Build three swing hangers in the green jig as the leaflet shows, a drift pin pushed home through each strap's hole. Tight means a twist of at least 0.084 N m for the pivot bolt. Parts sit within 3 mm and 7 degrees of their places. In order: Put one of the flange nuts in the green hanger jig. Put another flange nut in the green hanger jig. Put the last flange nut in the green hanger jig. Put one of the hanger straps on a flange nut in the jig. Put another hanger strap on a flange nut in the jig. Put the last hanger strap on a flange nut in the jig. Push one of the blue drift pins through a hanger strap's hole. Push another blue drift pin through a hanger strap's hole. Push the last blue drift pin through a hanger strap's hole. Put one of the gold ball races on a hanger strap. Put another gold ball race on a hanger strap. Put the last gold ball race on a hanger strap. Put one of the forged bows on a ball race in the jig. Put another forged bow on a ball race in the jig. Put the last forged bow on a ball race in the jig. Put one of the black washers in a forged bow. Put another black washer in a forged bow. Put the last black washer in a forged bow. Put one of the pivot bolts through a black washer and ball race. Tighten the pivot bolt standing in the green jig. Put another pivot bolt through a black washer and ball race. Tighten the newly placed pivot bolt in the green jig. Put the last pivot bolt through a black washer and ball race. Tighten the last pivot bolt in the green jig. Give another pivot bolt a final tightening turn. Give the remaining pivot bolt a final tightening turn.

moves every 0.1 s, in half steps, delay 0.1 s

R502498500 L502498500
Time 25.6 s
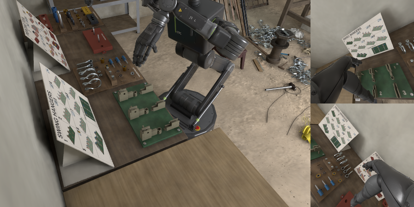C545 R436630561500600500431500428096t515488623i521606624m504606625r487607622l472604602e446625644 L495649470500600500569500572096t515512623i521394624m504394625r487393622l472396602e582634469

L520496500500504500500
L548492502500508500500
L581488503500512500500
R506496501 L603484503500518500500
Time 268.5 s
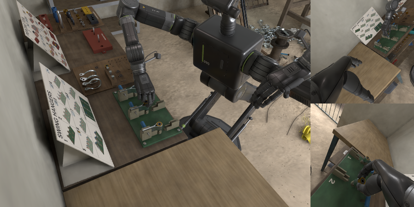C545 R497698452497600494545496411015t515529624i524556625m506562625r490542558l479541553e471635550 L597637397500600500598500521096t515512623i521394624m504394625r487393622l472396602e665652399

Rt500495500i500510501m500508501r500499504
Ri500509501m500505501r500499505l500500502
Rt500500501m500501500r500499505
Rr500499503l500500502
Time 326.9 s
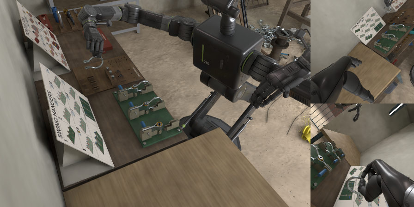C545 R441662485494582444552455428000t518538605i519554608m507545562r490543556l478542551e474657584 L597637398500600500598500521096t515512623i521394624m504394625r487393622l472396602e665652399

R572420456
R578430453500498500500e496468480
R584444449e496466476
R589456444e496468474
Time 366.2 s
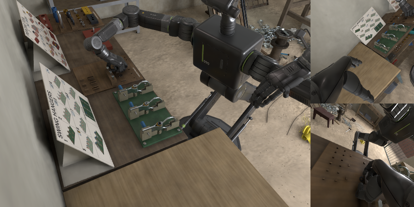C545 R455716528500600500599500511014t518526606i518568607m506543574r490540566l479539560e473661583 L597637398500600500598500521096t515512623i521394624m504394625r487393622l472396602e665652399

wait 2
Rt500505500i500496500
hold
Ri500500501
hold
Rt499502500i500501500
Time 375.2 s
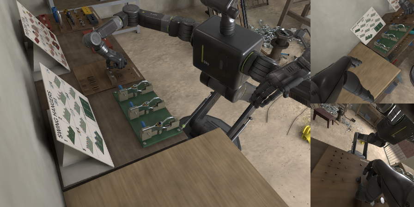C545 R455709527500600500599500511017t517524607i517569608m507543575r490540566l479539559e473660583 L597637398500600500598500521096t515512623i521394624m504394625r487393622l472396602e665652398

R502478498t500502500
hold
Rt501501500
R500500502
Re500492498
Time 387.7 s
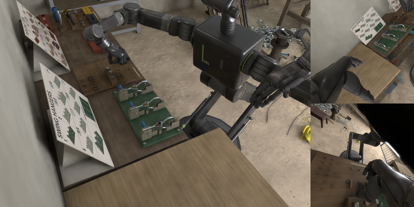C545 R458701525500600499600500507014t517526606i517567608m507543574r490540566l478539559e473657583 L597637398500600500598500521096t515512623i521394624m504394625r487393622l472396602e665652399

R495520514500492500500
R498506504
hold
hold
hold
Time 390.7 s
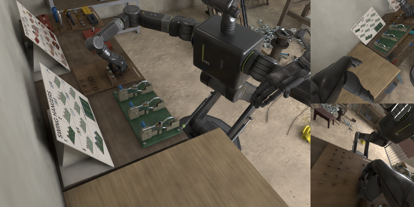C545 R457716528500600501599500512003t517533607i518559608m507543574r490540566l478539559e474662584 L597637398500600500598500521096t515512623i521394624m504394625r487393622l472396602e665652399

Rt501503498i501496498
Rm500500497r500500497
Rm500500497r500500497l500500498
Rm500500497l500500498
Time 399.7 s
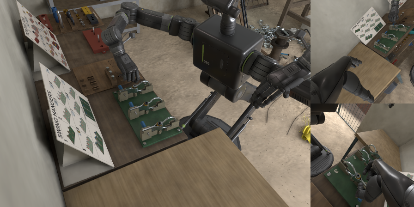C545 R476693485500600500569500428014t518526607i517568608m507543574r490540566l479539559e471653576 L597637398500600500598500521096t515512623i521394624m504394625r487393622l472396602e665652399

R447520601502480500500
R450528595502482500500
R453534586500482500500
R466532565500486500500
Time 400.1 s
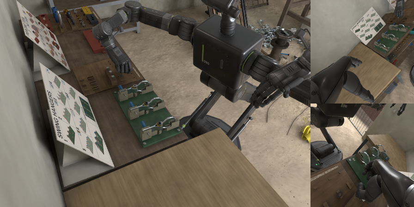C545 R465697506500600500578500438014t518526607i517568608m507543574r490540566l479539559e475656587 L597637398500600500598500521096t515512623i521394624m504394625r487393622l472396602e665652399

R476526544502490500500
R490514521
R497504508
hold
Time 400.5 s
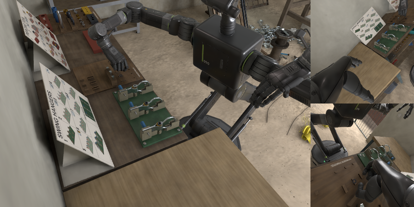C545 R459703515500600500583500444014t518526607i517568608m507543574r490540566l479539559e477659591 L597637398500600500598500521096t515512623i521394624m504394625r487393622l472396602e665652399

hold
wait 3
R502498498
hold
hold
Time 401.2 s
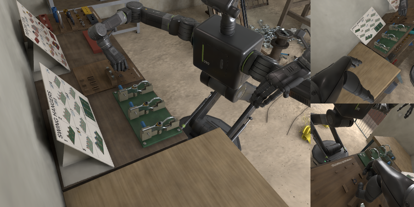C545 R459703515500600501583500444014t518526607i517568608m507543574r490540566l479539559e477659590 L597637398500600500598500521096t515512623i521394624m504394625r487393622l472396602e665652399

hold
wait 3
R502518504
R503538506
R503544506
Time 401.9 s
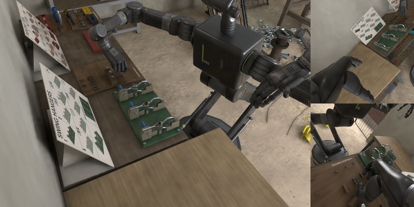C545 R460706516500600501583500444014t518526607i517568608m507543574r490540566l479539559e477659591 L597637398500600500598500521096t515512623i521394624m504394625r487393622l472396602e665652399

R502538504
R502530502
R502524502
R500512502
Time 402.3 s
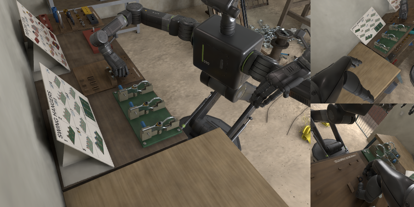C545 R460713516500600501583500444014t518526607i517568608m507543574r490540566l479539559e477661591 L597637398500600500598500521096t515512623i521394624m504394625r487393622l472396602e665652399

hold
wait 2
Rt500505500i500495500
hold
Ri501495500
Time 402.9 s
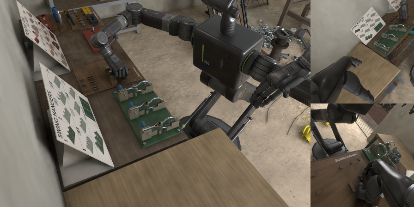C545 R460714516500600501583500444013t518527607i517567608m507543574r490540566l479539559e477661591 L597637398500600500598500521096t515512623i521394624m504394625r487393622l472396602e665652399

Rt500502500i501494500
hold
Rt500502500i500495500
Rt500503500i500499500
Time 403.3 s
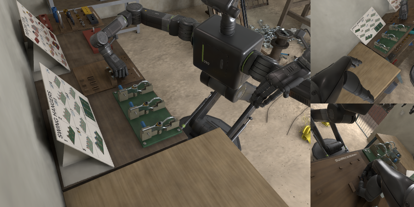C545 R460714516500600501583500444005t518532607i518560608m507543574r490540566l479539559e477661591 L597637398500600500598500521096t515512623i521394624m504394625r487393622l472396602e665652399

hold
Rt500499499i500497498
Rt500500498i501495497m500500498r500500498l500500499
Rm500500497r500500497l500500497
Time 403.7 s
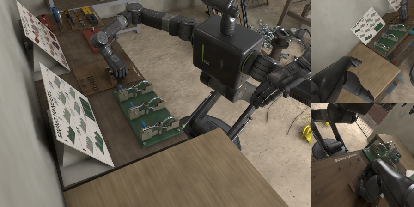C545 R460714516500600501583500444003t517534607i518559609m507543574r490540566l479539559e477661591 L597637398500600500598500521096t515512623i521394624m504394625r487393622l472396602e665652399

Ri501496498m500500497
Rt501502500i501496498m500500497r500500497
Ri501495498m500500497r500500497l500501498
Rm500500497l501501498
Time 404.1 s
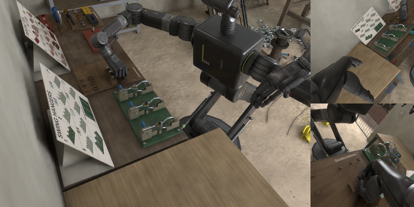C545 R460714516500600501583500444003t518533605i518558608m507543570r490540563l479539556e477661591 L597637398500600500598500521096t515512623i521394624m504394625r487393622l472396602e665652399

Rt500502499m500500497r500501497l500501498
R500492502l500501498
R500484502e502490504
R500478502m500501499r499501499
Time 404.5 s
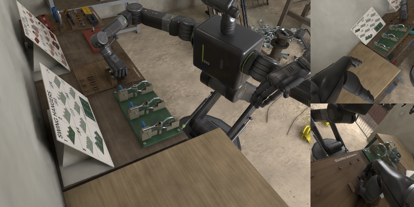C545 R460714516500600501583500444002t518534606i518558609m507543567r491541560l479541554e477661591 L597637398500600500598500521096t515512623i521394624m504394625r487393622l472396602e665652399

R502478502
R502486500
hold
hold
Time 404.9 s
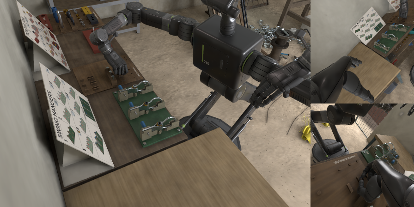C545 R460711516500600500583500444003t518534606i519558608m507544566r490541559l478541553e477660591 L597637398500600500598500521096t515512623i521394624m504394625r487393622l472396602e665652399

hold
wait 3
R505478494500506500500
R511456483500512500500
R521442462498520502500
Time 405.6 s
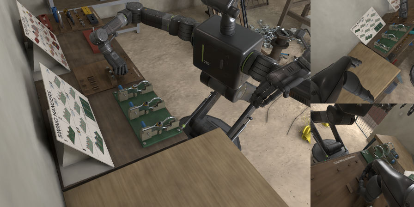C545 R460709516500600501582500443003t518534606i519558608m507544566r490541559l478541553e477660591 L597637398500600500598500521096t515512623i521394624m504394625r487393622l472396602e665652399

R531442443498526502500
R540452426500530500500
R543462420500530500500e488478473
R545472416498530500500
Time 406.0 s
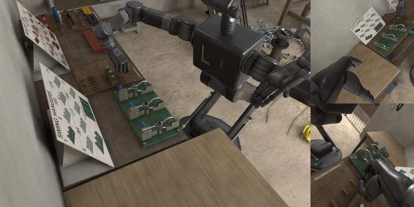C545 R466698505500600500571501429003t518534606i519558608m507544566r490541559l478541553e476657589 L597637398500600500598500521096t515512623i521394624m504394625r487393622l472396602e665652399

R545478414498532500500
R545488418498530498500
R540492426498526500500
R531494441498520500500
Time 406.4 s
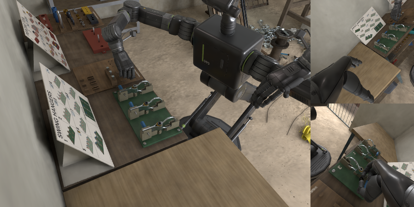C545 R475694488500600500554500416003t518534606i519558608m507544566r490541559l478541553e473653581 L597637398500600500598500521096t515512623i521394624m504394625r487393622l472396602e666651399

R523496460500514500500e492486473
R510498481500508500500e497490488
Re500496500
R500496502498500500500
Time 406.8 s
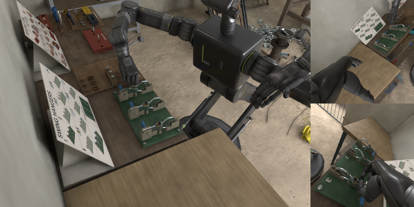C545 R479694478500600501545501411003t518534606i519558608m507544566r490541559l478541553e471651575 L597638397500600500598500521096t515512623i521394624m504394625r487393622l472396602e665652398

hold
hold
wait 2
R500498504
hold
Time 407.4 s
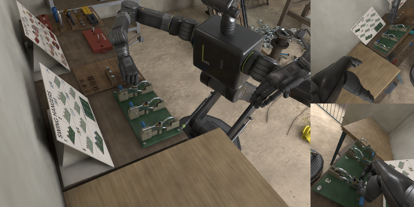C545 R479694478500600500545500411003t518534606i519558608m507544566r490541559l478541553e471651575 L597637398500600500598500521096t515512623i521394624m504394625r487393622l472396602e665652399

hold
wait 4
R504512504
R508524505
R511526507
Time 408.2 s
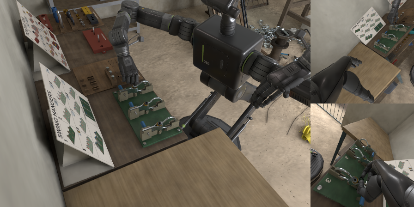C545 R480694479500600500545500411003t518534606i519558608m507544566r490541559l478541553e471651576 L597637398500600500598500521096t515512623i521394624m504394625r487393622l472396602e665652399

R508520505
R504516504
R500512502
R500506502
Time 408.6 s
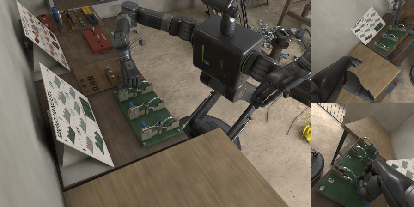C545 R481699479500600500545500411003t518534606i519558608m507544566r490541559l478541553e471653577 L597637398500600500598500521096t515512623i521394624m504394625r487393622l472396602e665652399

hold
hold
Rt500501499i500497498
Ri500499500
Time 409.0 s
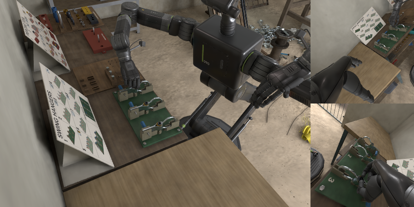C545 R481700479500600500545500411003t518534606i519558608m507544566r490541559l478541553e471654577 L597637398500600500598500521096t515512623i521394624m504394625r487393622l472396602e665652399

Rt500499500i500501500
Rt500498500
Rt500497501i500502500
Rt500496501i500506500m500500501r500500501l500500501
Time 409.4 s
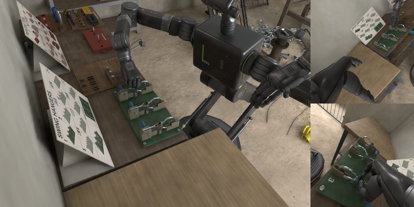C545 R481700479500600500545500411004t518533606i518558608m507544566r490541559l478541553e471654577 L597637398500600500598500521096t515512623i521394624m504394625r487393622l472396602e665652399

Rt500496500i499507499m500499505r500500503
Rm500500506r500500504l501498505
Rm500500506l501498504
Rr500500502
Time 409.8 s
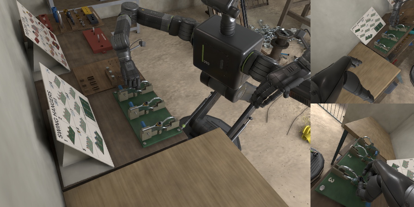C545 R481700479500600500545500411011t518528606i518565608m507544570r490541561l478541555e471654577 L597637398500600500598500521096t515512623i521394624m504394625r487393622l472396602e665652399

Rm500500502r500500502l500500502
Rr500500502
Rm500500501
Rr500499501
Rr500499501
hold
R500492502
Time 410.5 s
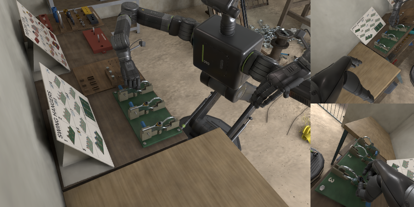C545 R481700479500600500545500411012t518528606i518566608m507544574r490540565l478540559e471654577 L597637398500600500598500521096t515512623i521394624m504394625r487393622l472396602e665652399

R500482502
R500478502
R502486502
hold
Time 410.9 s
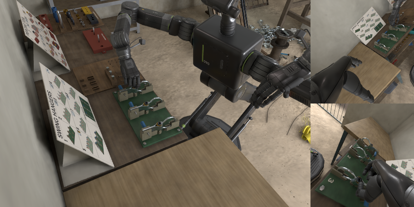C545 R481698479500600500545500411012t518528606i518566608m507544574r490540566l478540559e471653577 L597637398500600500598500521096t515512623i521394624m504394625r487393622l472396602e665652399

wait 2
Rt500500501i500501502m499500501
R500498502t500494508i499509511m499500512
Rt500480517i500524517m498513534
Rt499468516i504533514m499544547
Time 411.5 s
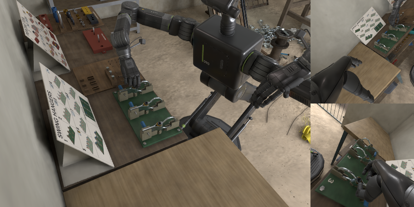C545 R481697479500600500545500411018t518525611i517572615m506543581r490540566l478540559e471653577 L597637398500600500598500521096t515512623i521394624m504394625r487393622l472396602e665652399

Rt499471509i506528505m501558537
Rt498479501i506514500m502548517
Rt498490499i504506499m502525502
Rt498495499m500509500
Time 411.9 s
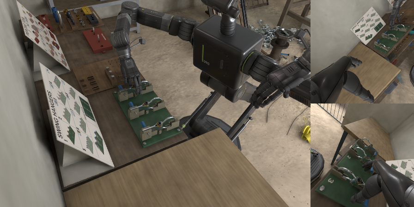C545 R481697479500600500545500411096t516491624i523604625m506601626r490540566l478540559e471653577 L597637398500600500598500521096t515512623i521394624m504394625r487393622l472396602e665652399

hold
Ri500501500
hold
hold
hold
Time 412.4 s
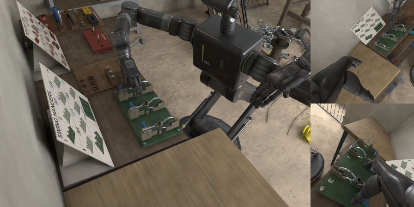C545 R481697479500600500545500411096t515488623i524605624m506606626r490540566l478540559e471653577 L597637398500600500598500521096t515512623i521394624m504394625r487393622l472396602e665652399

R496492504500510500500t500502501i500495501m500497500
R491486509500518500500t500508501i500489501m500492499
R481482518500528500500t500512501i500486500m500489499
R476484524500534500500t500513501i500488500m500489500e515488535
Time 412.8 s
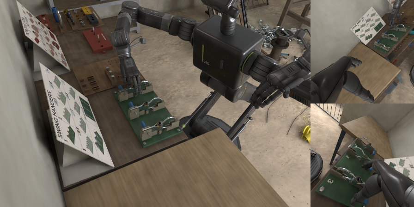C545 R480696480500600500539500408096t515490624i524600625m506603626r490540566l478540559e472652578 L597637398500600500598500521096t515512623i521394624m504394625r487393622l472396602e665652399

R470486527500536500500i500488500m500487500e515492537
R468486529500536500500i500487500m500488500
R466492529500538500500t500503498i500488500m500488500
R464488529500538502500t500508499i500488500m500488500
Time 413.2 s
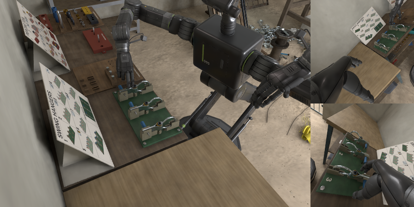C545 R474694485500600500516500401067t515504625i524583625m506587625r490540566l478540559e475651585 L597637398500600500598500521096t515512623i521394624m504394625r487393622l472396602e665652399

R465494531500538500500t500510500i500488500m500488500
R463494533500538500500t500511500i500493500m500488500
R463494531500536500500t500511500i500495500m500493500
R461494532500536502500t500511500i500497500m500495500
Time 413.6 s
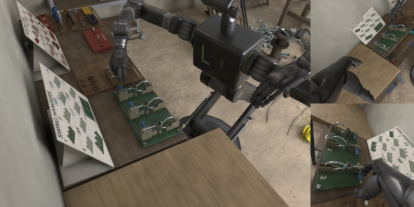C545 R467692491500600500488500401043t515513625i524569625m506572625r490540566l478540559e478653592 L597637398500600500598500521096t515512623i521394624m504394625r487393622l472396602e665652399

R463496531500538502500t500511500i500498500m500497500
R463496533500538500500t500502500i500497500m500497500
R463496531500536500500t500501500i500499500m500499500
R464498529500532500500t500501500
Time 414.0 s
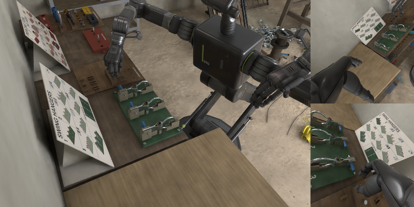C545 R459692497500600500463500407027t515525625i524566625m506567625r490540566l478540559e481654596 L597637398500600500598500521096t515512623i521394624m504394625r487393622l472396602e665652399

R474498522500526502500t500507498i500498499m500498499r500500499l501500499
R483498516500518502500t500503500i500501500m501500500r500500501l500499501
R493498507
Rr500500501l500500501
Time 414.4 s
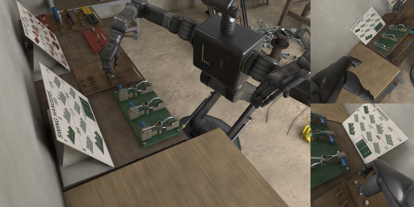C545 R453692502500600500446500416022t515528624i524564625m506565625r490540565l479539559e482655599 L597637398500600500598500521096t515512623i521394624m504394625r487393622l472396602e665652399

R500498502500500500500
hold
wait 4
R500516500
R502532500502500500500
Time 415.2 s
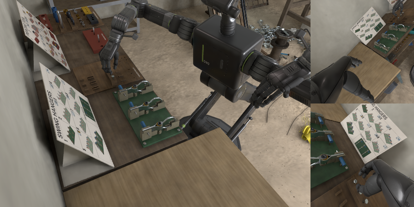C545 R453691502500600500445500416024t515527625i524566625m507566625r490540566l479539560e482656599 L597637398500600500598500521096t515512623i521394624m504394625r487393622l472396602e665652399

R502538500
R502530500
R500524500
R500520502
